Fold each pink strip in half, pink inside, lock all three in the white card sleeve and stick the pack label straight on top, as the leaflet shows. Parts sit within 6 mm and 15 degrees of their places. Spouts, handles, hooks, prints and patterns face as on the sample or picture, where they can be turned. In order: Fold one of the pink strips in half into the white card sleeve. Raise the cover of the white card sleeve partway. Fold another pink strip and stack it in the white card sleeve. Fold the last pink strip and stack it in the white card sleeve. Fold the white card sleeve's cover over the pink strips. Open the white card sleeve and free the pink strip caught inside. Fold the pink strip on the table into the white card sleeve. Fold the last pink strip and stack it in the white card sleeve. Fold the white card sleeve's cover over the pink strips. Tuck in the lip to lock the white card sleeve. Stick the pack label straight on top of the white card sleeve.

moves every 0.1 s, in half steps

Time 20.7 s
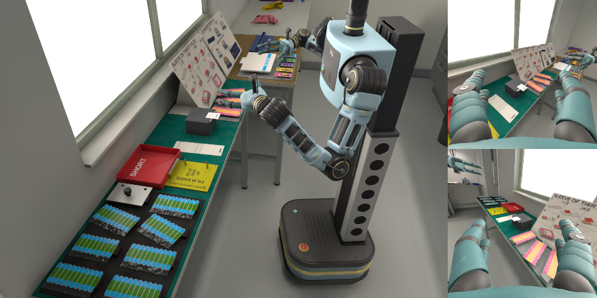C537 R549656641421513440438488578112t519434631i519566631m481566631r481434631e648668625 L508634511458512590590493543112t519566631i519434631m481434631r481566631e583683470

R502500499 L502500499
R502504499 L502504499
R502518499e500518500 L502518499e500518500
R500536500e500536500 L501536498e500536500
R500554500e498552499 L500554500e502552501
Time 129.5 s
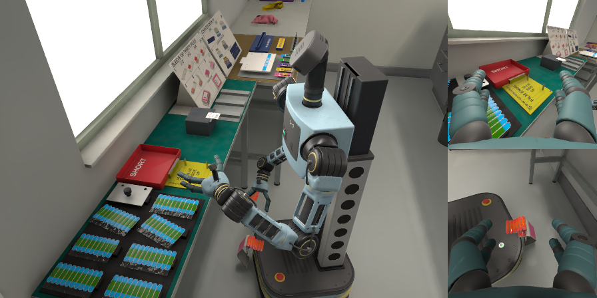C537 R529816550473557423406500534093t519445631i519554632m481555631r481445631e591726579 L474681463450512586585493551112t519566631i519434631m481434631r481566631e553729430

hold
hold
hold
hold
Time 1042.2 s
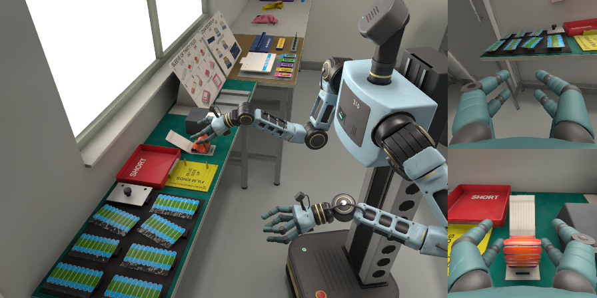C537 R468697542415549517520500598092t519446631i519554631m481539632r481461632e584701538 L525700419405530497503517598040t519528631i519472631m481472631r481528631e643676381

R460538509498500487500
R466538508497500489500
R473538506497500489500
R482534505e483494509
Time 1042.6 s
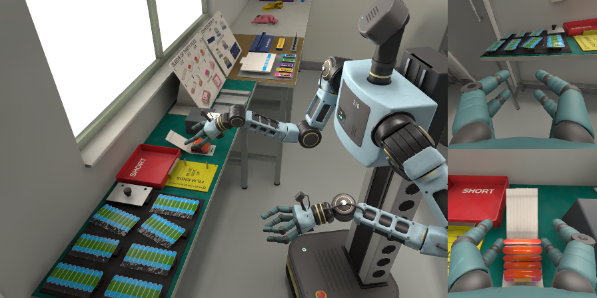C537 R461704543419556517520500598092t519446631i519554631m481539632r481461632e578699538 L525699419405530497503517598040t519528631i519472631m481472631r481528631e643676381

R491530503
R495522503
R499518502
R499512502
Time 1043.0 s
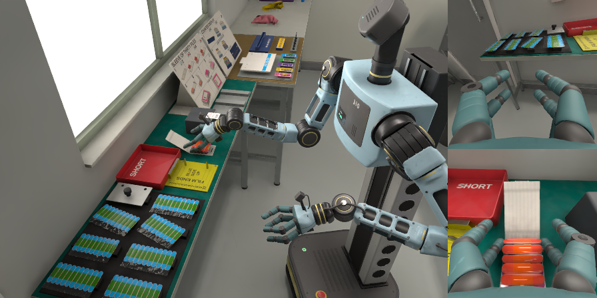C537 R460708544420557517520500598092t519446631i519554631m481539632r481461632e577699539 L525699419405530497503517598040t519528631i519472631m481472631r481528631e643675381

hold
hold
hold
hold
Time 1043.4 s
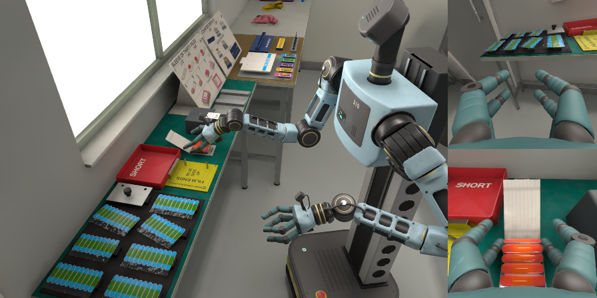C537 R460709544420557517520500598092t519446631i519554631m481539632r481461632e577699539 L525700419405530497503517598040t519528631i519472631m481472631r481528631e643676381

hold
hold
Rt500504500i500496500m500502499r500498499
hold
Rt500504500
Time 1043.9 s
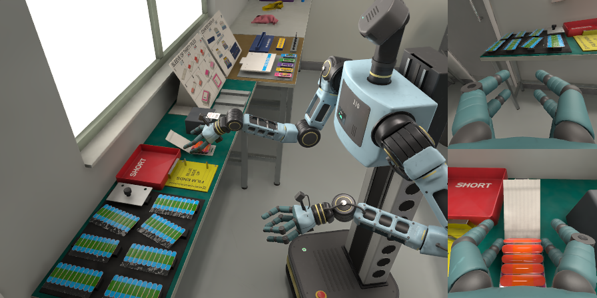C537 R460709544420557517520500598088t519448631i519552631m481540632r481460631e577699539 L525699419405530497503517598040t519528631i519472631m481472631r481528631e643676381

R502498501t500504500i500496500
Rt500501500i500499500m500505500r500495500
Rt500503500i500497500m500507500r500494500
hold
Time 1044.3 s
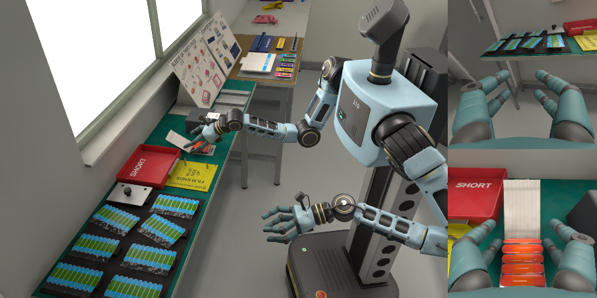C537 R460709544420557517520500598082t519451631i519549631m481545632r481455631e577699539 L525699419405530497503517598040t519528631i519472631m481472631r481528631e643676381

hold
R501484502
R501468502
R502442501
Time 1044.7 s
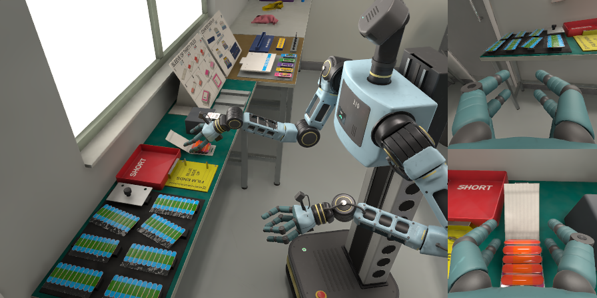C537 R460706544420557516520500598079t519453631i519548631m481547631r481454631e577699539 L525699419405530497503517598040t519528631i519472631m481472631r481528631e643676381

R502424501
R502414501
R502414501
R502430501e468488501
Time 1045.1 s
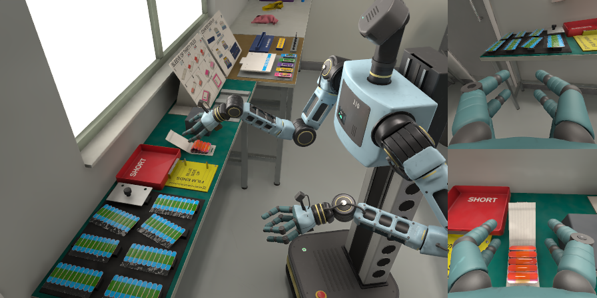C537 R460692544420557516520500598079t519453631i519548631m481547631r481453631e572697538 L525700419405530497503517598040t519528631i519472631m481472631r481528631e643676381

R502450501
R501472502
R501488502
hold
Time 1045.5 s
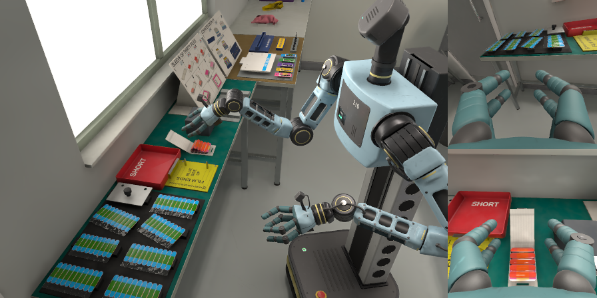C537 R460688544420557517520500598079t519453631i519548631m481547631r481453631e570696538 L525699419405530497503517598040t519528631i519472631m481472631r481528631e643676381

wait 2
R502496501 L502496501
R502490501e500490500 L502490501e500490500
R502478501e500478500 L502480501e500480500
R502466501e500466500 L502468501e499468502
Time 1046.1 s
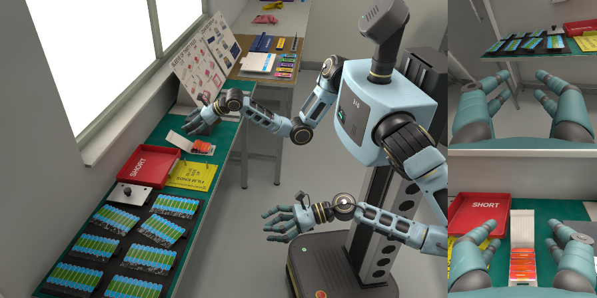C537 R460686543420557517520500598079t519453631i519548631m481547631r481453631e569695538 L525698419405530497503517598040t519528631i519472631m481472631r481528631e643674381

R501456502e498456499 L502456501e500458500
R501444502e496448501 L501444502e499450498
R501434502e494444500 L501434502e495444494
R502436501e496444501 L502436501e497444497
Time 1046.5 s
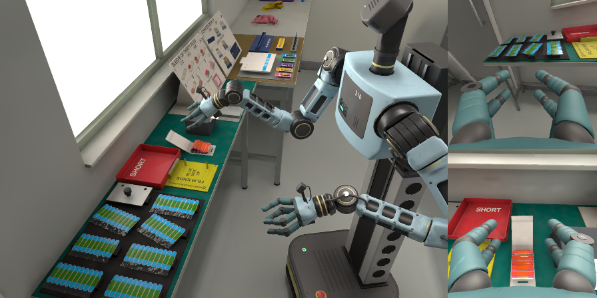C537 R460679544420557517520500598079t519453631i519548631m481547631r481453631e569687538 L525691419405530497503517598040t519528631i519472631m481472631r481528631e642666380

R502442501e498446499 L502442501e499446498
R502446501e498446499 L502446501e500448500
R502446501e498446499 L502444501e498448499
R502448501e500448500 L502446501e500448500
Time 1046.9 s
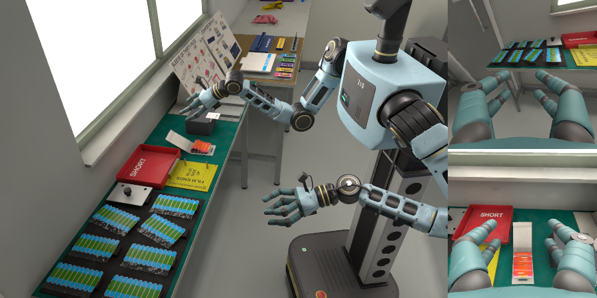C537 R460668544420557517520500598079t519453631i519548631m481547631r481453631e568678538 L525680419405530497503517598040t519528631i519472631m481472631r481528631e642657380

R502450501e500448500 L502448501e500448500
R501448502e500448500 L502448501e500448500
R503448503e500448500 L501448502e499448502
R503446503e500446500 L501446502e498448499
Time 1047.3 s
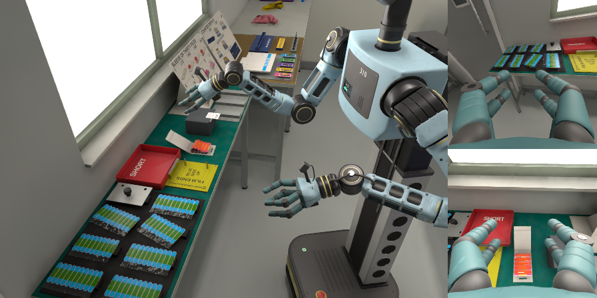C537 R460659544420557517520500598079t519453631i519548631m481547631r481453631e569669538 L525671419405530497503517598040t519528631i519472631m481472631r481528631e642648380

R502448501e500446500 L501446502e499448502
R502446501e498446499 L502446501e500446500
R502444501e498446499 L502444501e500446500
R502444501e498446499 L502444501e498446499
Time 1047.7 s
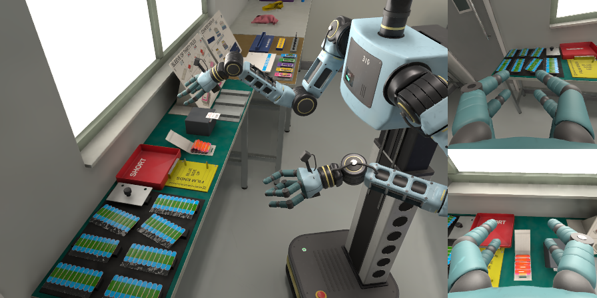C537 R460651544420557517520500598079t519453631i519548631m481547631r481453631e569660538 L525662419405530497503517598040t519528631i519472631m481472631r481528631e642640380

R502444501e498446499 L502444501e498446499
R501448502e500446500 L502448501e500448500
R501448502e500446500 L502448501e500448500
R503446503e500446500 L503446503e500448500
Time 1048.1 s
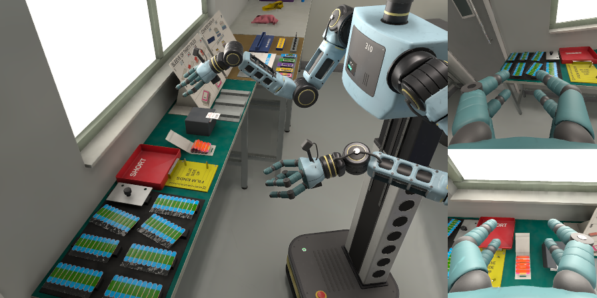C537 R460643544420557517520500598079t519453631i519548631m481547631r481453631e569651538 L525655419405530497503517598040t519528631i519472631m481472631r481528631e642631380

R504446501e500446500 L503446503e500448500
R504446501e498446499 L503444503e500448500
R502450501e500448500 L502450501e499448502
R502456501e504448501 L502458501e501452504
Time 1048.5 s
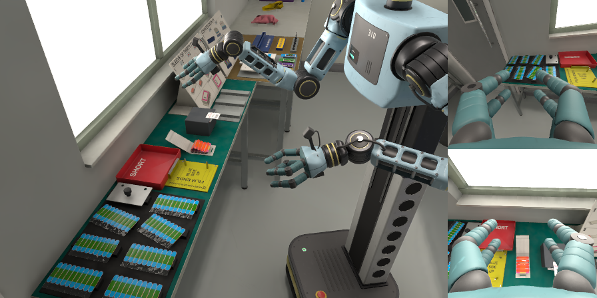C537 R460633544420557517520500598079t519453631i519548631m481547631r481453631e569642538 L525645419405530497503517598040t519528631i519472631m481472631r481528631e642622380

R502468501e504460501 L502470501e501462504
Re502476501 L502482501e501478504
Le500490500
R501496502
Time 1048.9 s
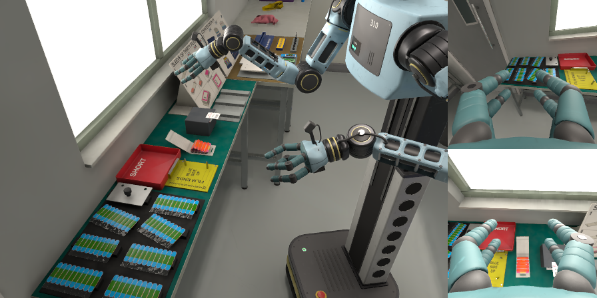C537 R460629543420557517520500598079t519453631i519548631m481547631r481453631e570637538 L525641419405530497503517598040t519528631i519472631m481472631r481528631e643617381

hold
hold
hold
R511510497504490493500t500509500i500491500m500492500r500509500
R519522493508480486500t500512500i500489500m500489500r500512500
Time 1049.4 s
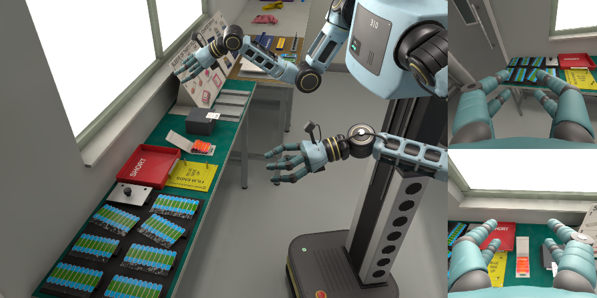C537 R460629543420558516519499598077t519454631i519547631m481546631r481454631e570637538 L525641419405530497503517598040t519528631i519472631m481472631r481528631e643617381

R528534490513470479500t500511500i500489500
R531540487515466477500t500512500i500489500m500489500r500512500
R534544485516464476500t500512500i500488500m500488500r500512500
R534546483516462474500t500512500i500488500m500488500r500512500
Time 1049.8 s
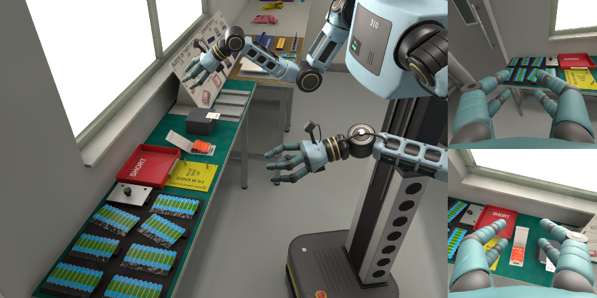C537 R464635541425565508503491600052t519467631i519535631m481535632r481466631e572638542 L525641419405530497503517598040t519528631i519472631m481472631r481528631e643617381

R534546483516462474500t500512500i500488500m500488500r500512500
R534546483516462474500t500506500i500487500m500487500r500512500
R534544485516462474500t500506500i500494500m500494500r500506500
R534544485516462474500t500504500i500494500m500493500r500505500
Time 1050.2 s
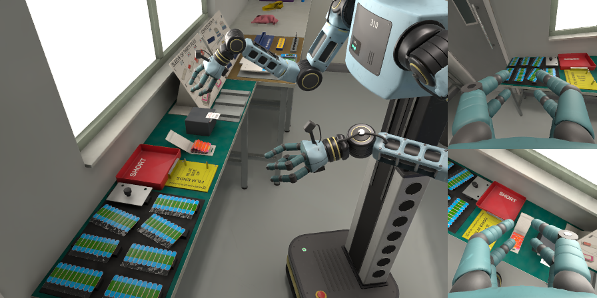C537 R470643538434575500480482596026t519479631i519521632m481521632r481480631e572639547 L525641419405530497503517598040t519528631i519472631m481472631r481528631e643617381

R534544483516462474500t500505499i500495498m500495498r500504498
R534544483516464474500t500509497i500488496m500487496r500512496
R534544483516464474500t500501500i500498500m500499500r500501500
R534546483516464474500
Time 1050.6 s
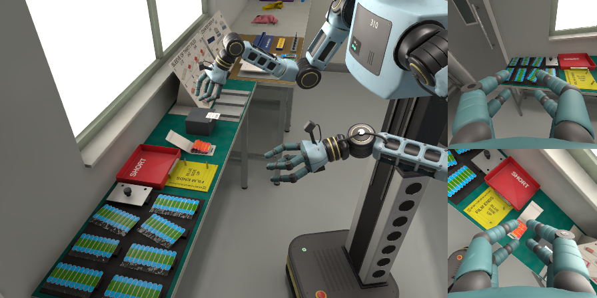C537 R476652535449586495454478586009t519487630i519513629m481512629r481488629e572638550 L525641419405530497503517598040t519528631i519472631m481472631r481528631e643617381

R532546483516462474500
R532546483516462474500
R534544483516462474500t500499500m500501500
R534544483516462474500
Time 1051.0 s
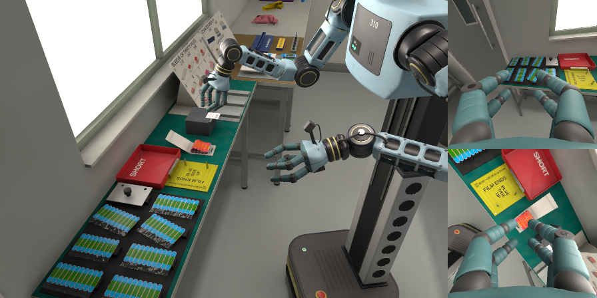C537 R482660531464593494433478571016t519484631i519516631m481516631r481484631e571637552 L525641419405530497503517598040t519528631i519472631m481472631r481528631e643617381

R534546483516462474500
R532546483516462474500
R532546483516464474500
R532544483516464474500
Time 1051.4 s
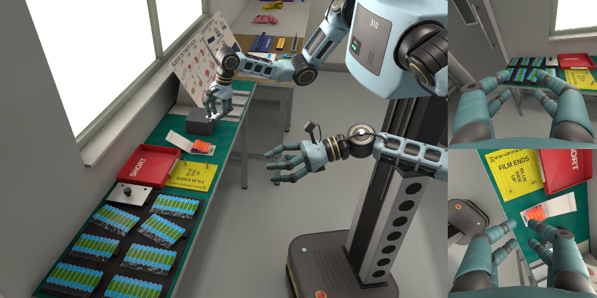C537 R487668528479598498417484553017t519483631i519516631m481517631r481484631e569636553 L525641419405530497503517598040t519528631i519472631m481472631r481528631e643617381

R530540484514468475500
R525532487512472481500
R517520491508482488500
R509510497
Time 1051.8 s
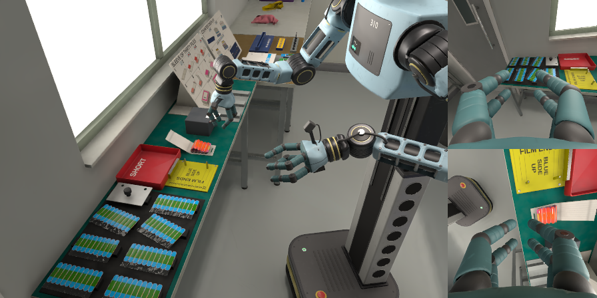C537 R492675526491600503408491537017t519483631i519516631m481517631r481484631e566635552 L525641419405530497503517598040t519528631i519472631m481472631r481528631e643617381

R504502499
hold
hold
B502497501
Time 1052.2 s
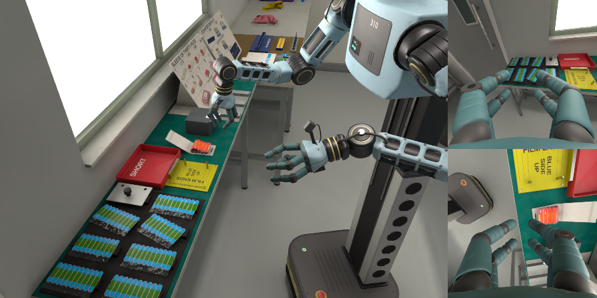C537 R492675526492600503407491536017t519483631i519516631m481517631r481484631e566635552 L525641419405530497503517598040t519528631i519472631m481472631r481528631e643617381

B507490505
L501498504 B514480510
B522470515
B529461518
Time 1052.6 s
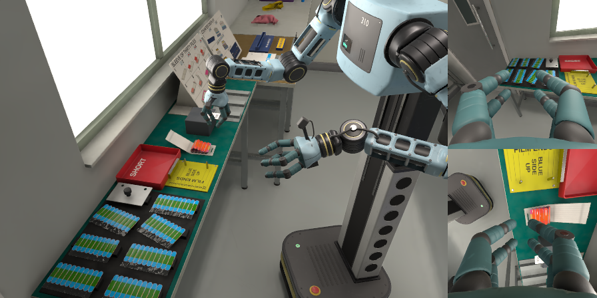C537 R483674530491600503406491533017t519483631i519516631m481517631r481484631e558635558 L521641424405530494499517598040t519528631i519472631m481472631r481528631e639617388

B534454522
B537451524
B538449525
B537450524
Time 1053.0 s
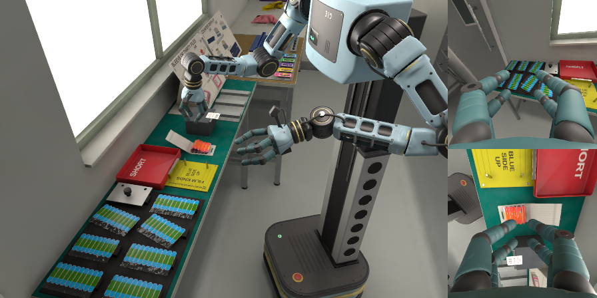C537 R461675539492600502404492526017t519483631i519516631m481517631r481484631e535635571 L506641437406530487492517598040t519528631i519472631m481472631r481528631e628617408

B535453523
B531459521
B526465517
B519474512
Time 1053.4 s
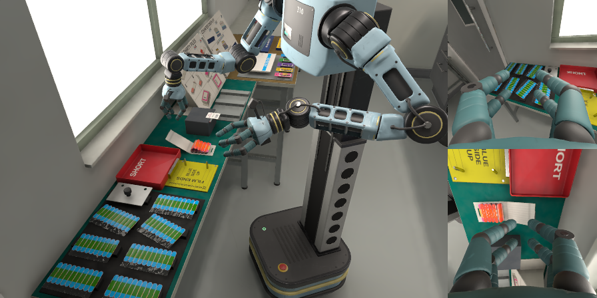C537 R444675546492600501402492520017t519483631i519516631m481517631r481484631e515635582 L494641446407530482487518597040t519528631i519472631m481472631r481528631e618617425

B511485507
B504495503
hold
hold
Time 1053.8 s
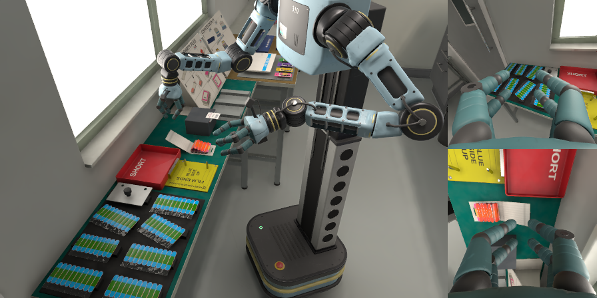C537 R442675546491600502402491519017t519483631i519516631m481517631r481484631e510635584 L493641446407530481486517597040t519528631i519472631m481472631r481528631e615616429

hold
hold
hold
hold
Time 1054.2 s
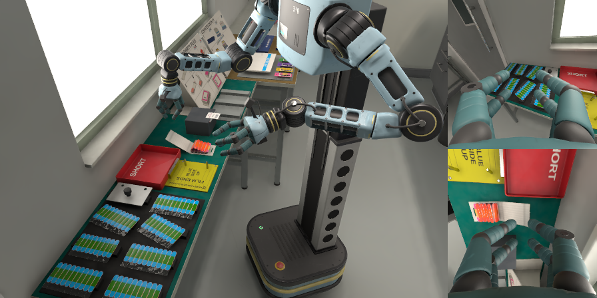C537 R441675546492600502402492519017t519483631i519516631m481517631r481484631e510635584 L493641446407530481486517597040t519528631i519472631m481472631r481528631e615617429

hold
hold
hold
hold
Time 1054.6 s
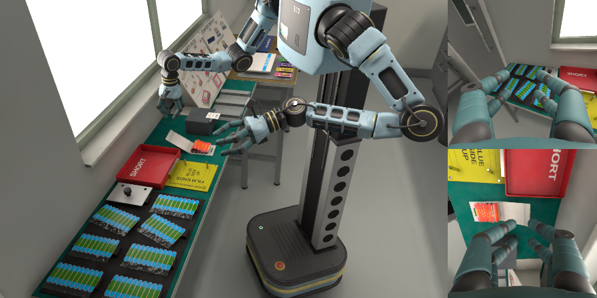C537 R442675546492600502402491519017t519483631i519516631m481517631r481484631e510635584 L493641446407530481486517597040t519528631i519472631m481472631r481528631e615617429

hold
R497512503499500498500
R493526504499500496500
R485548508497500491500
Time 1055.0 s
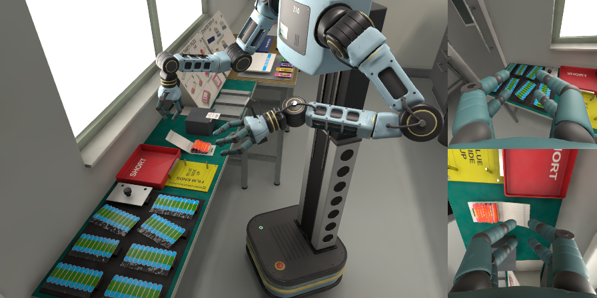C537 R441677546493600501402493520017t519483631i519516631m481517631r481484631e510635584 L493641446407530481486517597040t519528631i519472631m481472631r481528631e615617429

R478566510498500487500
R474576511496500484500
R476574511496500484500
R481558509497500489500
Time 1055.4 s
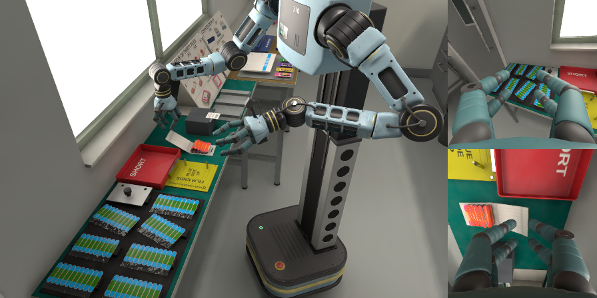C537 R436690548503600500402503520017t519483631i519516631m481517631r481484631e505632581 L493641446407530481486517597040t519528631i519472631m481472631r481528631e615617429

R488540507498502493500
R494522505
R499510504498500499500
hold
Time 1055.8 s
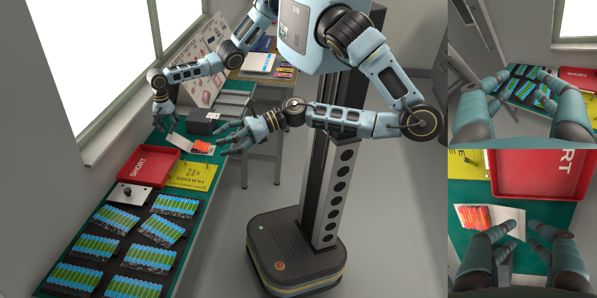C537 R435694548505600499402505520017t519483631i519516631m481517631r481484631e502630579 L493641446407530481486517597040t519528631i519472631m481472631r481528631e615617429

hold
hold
R495512503501500504500
R490524505502500507500
R495538503501500498500
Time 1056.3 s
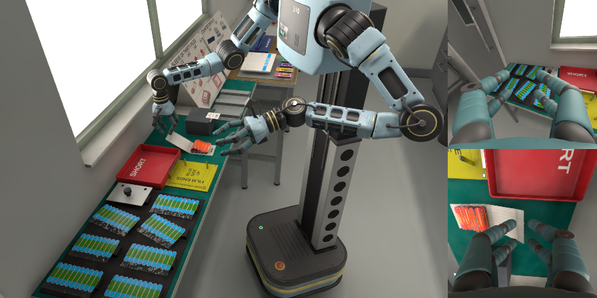C537 R434696548504600499402504520017t519483631i519516631m481517631r481484631e502629579 L493641446407530481486517597040t519528631i519472631m481472631r481528631e615617429

R506542502498500487500
R517538499496500480500
R522528496496500480500
R518514497
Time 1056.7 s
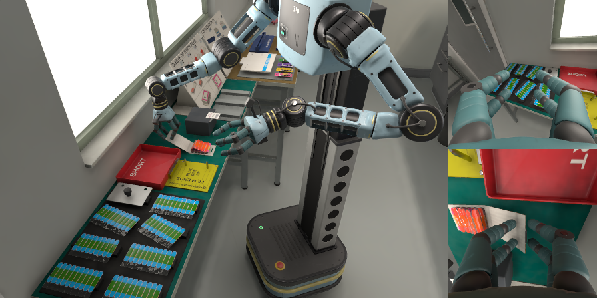C537 R435702548511599498403511520017t519483631i519516631m481517631r481484631e498625575 L493641446407530481486517597040t519528631i519472631m481472631r481528631e615617429

R511504499498500493500
hold
hold
hold
